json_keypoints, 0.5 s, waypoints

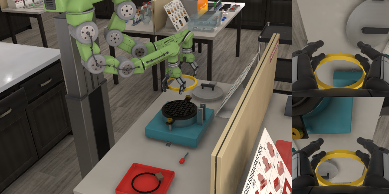R 356 209 144, 0 0 -100, -100 0 0, 79, tips 18 -48 147, 18 48 147, -18 49 146, -18 -48 146. L 355 434 146, 0 1 -100, 100 1 0, 80, tips 18 48 147, 18 -48 147, -18 -49 147, -18 48 147. Base. Camera 1077 -1464 1092, -42 77 -48, 89 44 -7
{"right": {"points": [355.8, 208.7, 264.1, 405.3, 209.2, 144.0, 305.9, 209.1, 144.2], "thumb": [18.5, -47.7, 147.1], "index": [18.4, 47.8, 146.8], "middle": [-18.4, 48.6, 145.9], "ring": [-18.4, -48.2, 146.3]}, "left": {"points": [354.7, 432.6, 265.6, 405.0, 433.9, 145.8, 305.1, 433.4, 145.4], "thumb": [18.4, 47.8, 146.8], "index": [18.4, -48.2, 146.9], "middle": [-18.4, -48.6, 146.5], "ring": [-18.4, 48.5, 146.6]}, "base": [0.0, 0.0, 0.000]}

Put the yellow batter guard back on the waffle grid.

{"right": {"points": [398.1, 140.6, 292.7, 447.6, 140.8, 172.6, 348.1, 140.5, 172.8], "thumb": [18.4, -47.8, 147.1], "index": [18.4, 47.7, 146.8], "middle": [-18.4, 47.7, 146.9], "ring": [-18.4, -45.6, 146.6]}, "left": {"points": [397.1, 361.3, 293.0, 447.5, 361.4, 173.2, 347.5, 360.5, 172.8], "thumb": [18.4, 48.2, 146.8], "index": [18.4, -48.1, 147.0], "middle": [-18.4, -45.6, 146.5], "ring": [-18.4, 48.2, 146.6]}, "base": [-0.1, 0.0, 0.000]}
